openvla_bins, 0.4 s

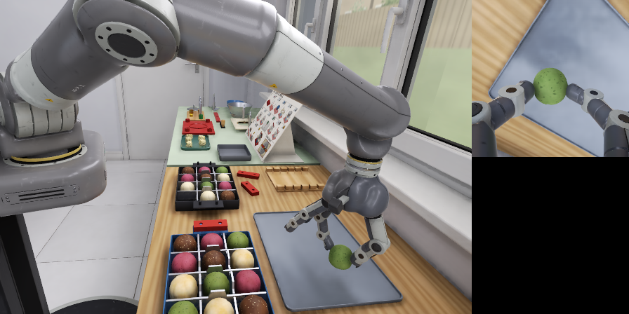R 221 188 574, -5 93 37, -68 -30 67, 37, tips 0 -31 176, 30 112 167, 0 29 178, -30 111 168. Base. Camera 462, 5 -93 -37

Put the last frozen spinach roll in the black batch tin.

81 100 156 129 123 126 38 128 128 128 128 128 128 128 128 128 128 128 128 128 128 128
